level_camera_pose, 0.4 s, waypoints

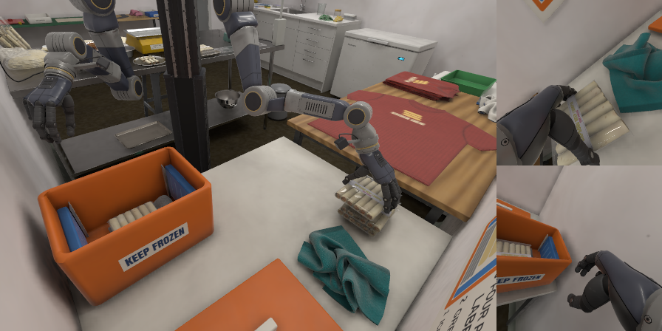R -448 344 530, 0 96 -30, 1 -30 -96, 46, tips 15 17 124, 24 77 125, 6 77 125, -10 40 66, -22 39 59. L 368 501 509, -1 100 1, -63 -1 77, 96, tips 16 23 118, 21 -114 120, 4 -113 122, -12 -115 117, -27 -101 104. Base. Camera 597, 3 62 78, 100 -5 0
R388586382500596470501470404046t500500500i500500500m500500500r500500500l500500500 L592625377499600501437499577096t500500500i500500500m500500500r500500500l500500500 B500500500

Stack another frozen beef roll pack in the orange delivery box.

R388586383501596470501470404046m500501500l500500499 L570617374500600501454499589096t497482505i500515505m500509502r499501500l499498499
